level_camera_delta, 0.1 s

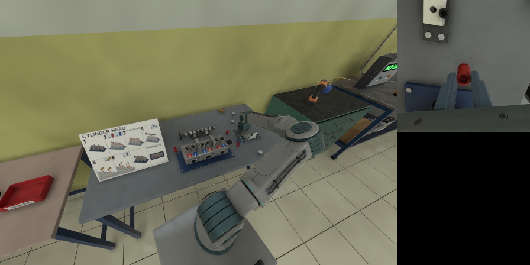R 283 706 620, 0 100 -1, 55 0 -83, 19. Base. Head -29 45. Camera 777, 0 70 71, 100 0 0

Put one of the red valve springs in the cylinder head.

R493451499500504500481
